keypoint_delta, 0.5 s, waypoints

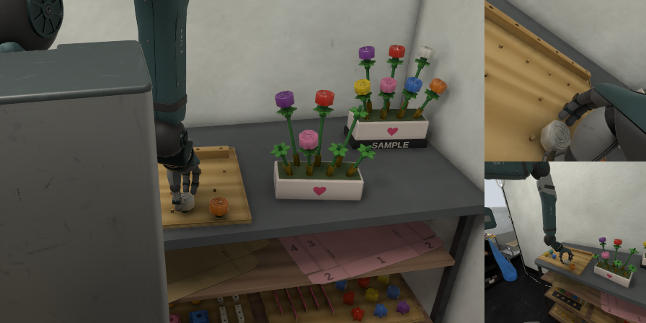R -113 622 894, 0 100 0, 27 0 96, 50, tips 15 14 124, 24 79 126, 6 79 125. Base. Camera 669, 1 51 86, 100 -2 0

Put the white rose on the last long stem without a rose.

R500507500508500528492499472t500508500i500490500m500490500 B500500500
